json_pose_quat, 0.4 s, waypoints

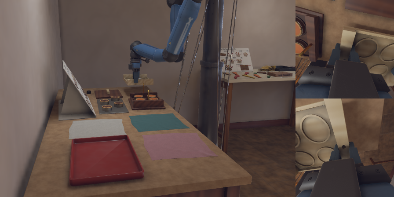R 318 -381 115, 0 0 -100, 7 -100 0, 26. L 352 -176 114, 0 0 -100, 7 -100 0, 26. Base. Camera 546 1728 460, -14 -96 -24, -99 14 1
{"right": {"position": [0.318, -0.381, 0.115], "rotation": [0.000, -0.999, -0.036, -0.002], "gripper": 0.026}, "left": {"position": [0.352, -0.176, 0.114], "rotation": [0.001, 0.999, 0.037, 0.002], "gripper": 0.026}, "base": [0.000, 0.000, 0.000]}

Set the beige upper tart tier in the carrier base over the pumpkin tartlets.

{"right": {"position": [0.315, -0.341, 0.155], "rotation": [0.000, -0.999, -0.032, -0.002], "gripper": 0.000}, "left": {"position": [0.350, -0.136, 0.155], "rotation": [0.001, 0.999, 0.033, 0.002], "gripper": 0.000}}
